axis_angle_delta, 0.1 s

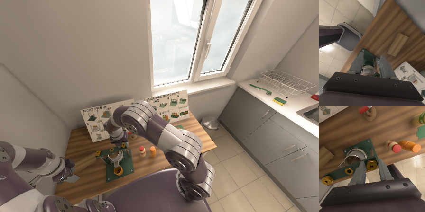R 390 89 211, 0 -1 -100, -21 -98 1, 37. L 294 341 247, 1 0 -100, 90 43 0, 46. Base. Camera 18 -26 880, 67 -24 -71, -34 -94 0

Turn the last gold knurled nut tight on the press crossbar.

right position: 0.0 0.1 -0.1; rotation: -0.01 0.00 -1.00 12.0; gripper: 2.2
left position: 0.0 0.0 0.0; rotation: 0.76 -0.65 -0.02 0.1
